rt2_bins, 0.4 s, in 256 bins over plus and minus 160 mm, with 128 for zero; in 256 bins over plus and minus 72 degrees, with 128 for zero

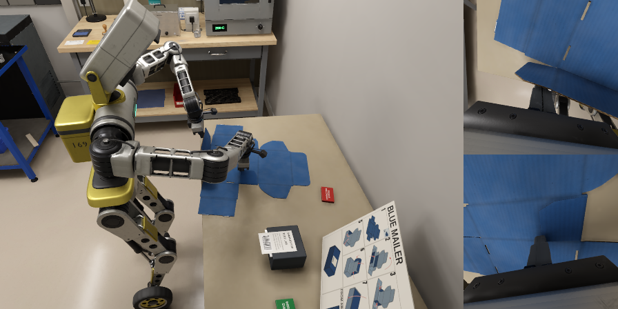R 490 -2 24, 4 22 -98, -13 -97 -22, 0. L 344 227 52, 17 19 -97, -14 -97 -22, 0. Base. Camera 276 -885 945, 14 72 -68, 98 -19 0

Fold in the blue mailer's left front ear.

0 129 129 132 128 127 128 255 160 145 119 107 127 117 243 128 128 128
